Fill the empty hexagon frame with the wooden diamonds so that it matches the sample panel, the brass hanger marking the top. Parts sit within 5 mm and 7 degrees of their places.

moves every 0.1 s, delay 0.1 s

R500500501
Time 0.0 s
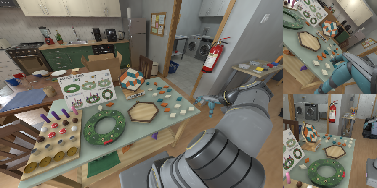C538 R581594335500600500462500592081t513490603i518589604m503590605e532548264

Rm500499500
Ri498500500m500484499
Ri496500500m500463488
Ri496500500m501452468
Ri497500500m502463463
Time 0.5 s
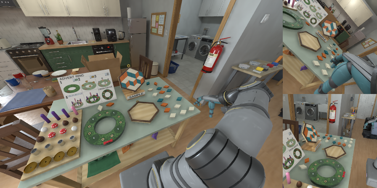C538 R581594335500600500462500592074t513490603i515589604m503563600e532548264

Rm501483472
Rm501496487
Rm500498494
Rm500500496
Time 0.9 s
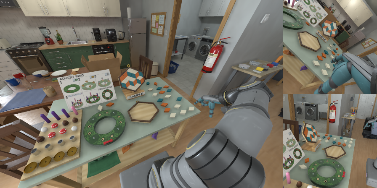C538 R581594335500600500462500592061t513490603i513589604m505537566e532548264

Rm500500497 B501497500
B504488501
B508475501
B512462502
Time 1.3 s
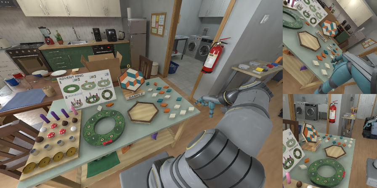C538 R581593336500600501462499592061t513489603i513589604m505537563e532548264

B515452502
B518444503
B520438503
B522434504
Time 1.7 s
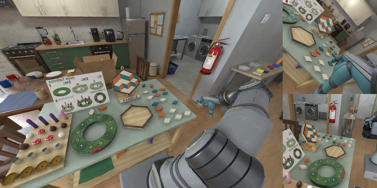C538 R581593336500600501462500592061t513489603i513589604m505537563e530548262

B522433504
B521435504
B519441503
B516448503
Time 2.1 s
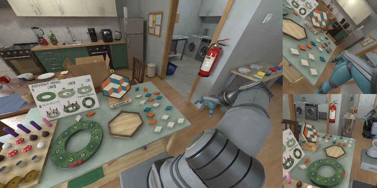C538 R580594335500600500462500592061t513489603i513589604m505537563e530548261

B513458502
B509469502
B506483501
hold
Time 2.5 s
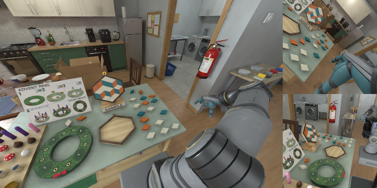C538 R580594335500600500462500592061t513489603i513589604m505537563e532548263

hold
hold
hold
hold
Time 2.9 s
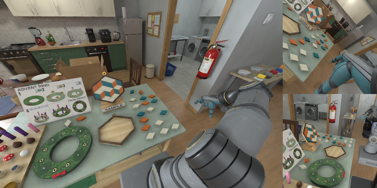C538 R581594335500600500462500592061t513489603i513589604m505537563e532548264

R497508503500502500500t500505501i500496501
R493518505500504500500t500509500i499491499
R487533509500507500500t500511496i500488495
R483545512500510500500t500513489i500486487
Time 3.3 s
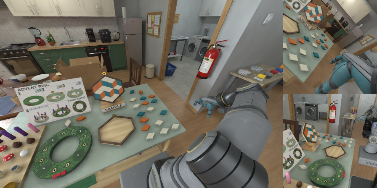C538 R580596336500600501463499593054t513494604i513584605m505537563e532548262

R480553514500512500500t500512487i500489488
R479557515500513500500t500510491i500493493
R478558515500513500500t500505499i500496500m500500499
R478559515500513500500t500499500i500500499m501500500
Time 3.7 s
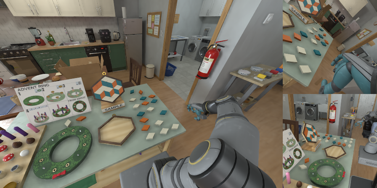C538 R573615341500600500477500597029t513510592i513568592m505537563e532549259

R478559515500513500500t500503498i500501499m501500500
R478558516500513500500t500511495i501494497m500500498
R480555514500512500500t500500498i500499499m499500500
R482551512499511499500t500498500
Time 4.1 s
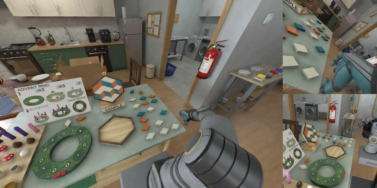C538 R565635346499600500492500600022t513516590i513565591m506537561e532548264

R487545508499508499500m500500501
R491538506499506499500
R496528503
R499520502
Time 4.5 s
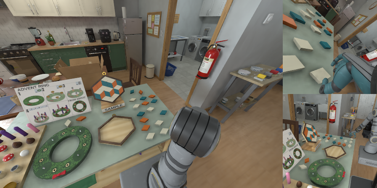C538 R561650348500600499501501600027t513512591i513566591m505537562e527548278

R501511501
R500505501501500500500
hold
hold
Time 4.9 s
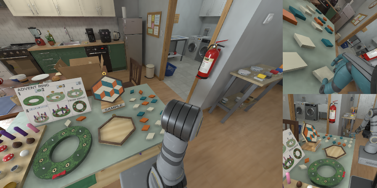C538 R561654348500600499502501600027t513512591i513566591m505537562e524549287

hold
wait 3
R501503501
R502507500
R502510500
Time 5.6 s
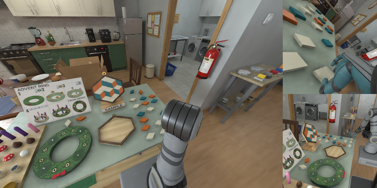C538 R561654349500600500502500600027t513512591i513566591m505537562e524549287

R501509500
hold
hold
hold
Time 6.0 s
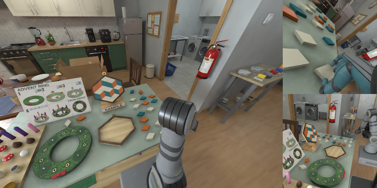C538 R562657348500600500502500600027t513512591i513566591m505537562e522551291

hold
Rt500505499i500495500
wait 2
Ri501495500
Rt500497500i500499500
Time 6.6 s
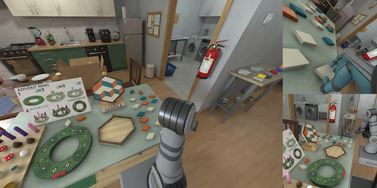C538 R561657348500600500502500600021t513516590i514562591m505537562e522551292

Rt500499500i500498499m500500499
Rt500502500i500497499m500500497
Rt500504499i500496499
Rm500500497
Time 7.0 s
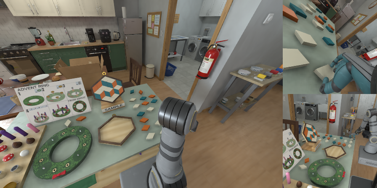C538 R561657348500600500502500600022t513514590i514561591m505537561e522551292

Rm500500497
R500495501t500503499
R500485501m500500497
R492474504
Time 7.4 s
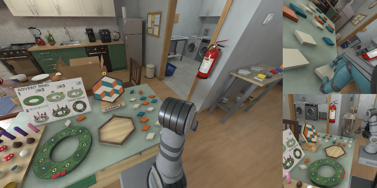C538 R561657348500600500502500600021t514515591i514561591m505537558e523551291

R479468509500500501500
R462472517m500501498
R450482524
R441491527
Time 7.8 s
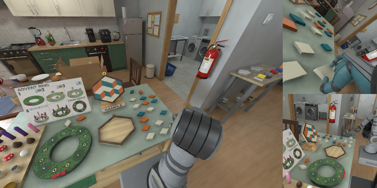C538 R556648351499600500502500600021t514516591i514561592m505537555e528548276

R436497527501500500500
R436499523
R442500519501500501500
R447499515
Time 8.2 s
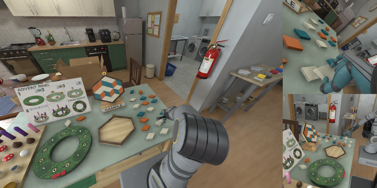C538 R535645359500600500502500600021t514516591i514561592m505538554e527548275

R451499512
R453499510
R455499508500501501500
R451499508
